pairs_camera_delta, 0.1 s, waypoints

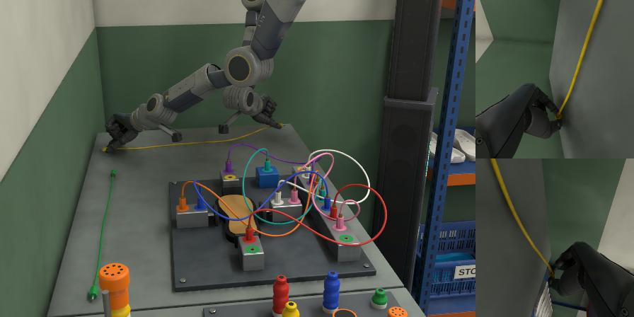R 116 -103 1712, 73 49 48, -25 -46 85, 2, tips 12 36 124, 16 59 126, 7 45 62, -10 43 56, -22 41 51. L -367 -32 1615, -71 68 15, 26 46 -85, 1, tips 12 -34 124, 16 -56 126, 6 -44 68, -10 -40 60, -21 -40 54. Base. Camera 593, 0 -93 -38

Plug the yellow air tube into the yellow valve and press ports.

R: position x=+0 y=+0 z=+0 rotation rx=-0.4 ry=-0.7 rz=+0.0 grip=-1 thumb thumb_x=+2 thumb_y=+10 thumb_z=-3 index index_x=+1 index_y=-9 index_z=-3 middle middle_x=+0 middle_y=+0 middle_z=+1 ring ring_x=+0 ring_y=+0 ring_z=+0 little little_x=+0 little_y=+0 little_z=+0 | L: position x=+2 y=-22 z=-9 rotation rx=+0.1 ry=-0.1 rz=+0.0 grip=-1 thumb thumb_x=+3 thumb_y=-8 thumb_z=-2 index index_x=+2 index_y=+8 index_z=-3 middle middle_x=+0 middle_y=+0 middle_z=-4 ring ring_x=+0 ring_y=-1 ring_z=-3 little little_x=+0 little_y=+0 little_z=-2 | base forward=+0 left=+0 turn_left=+0.0
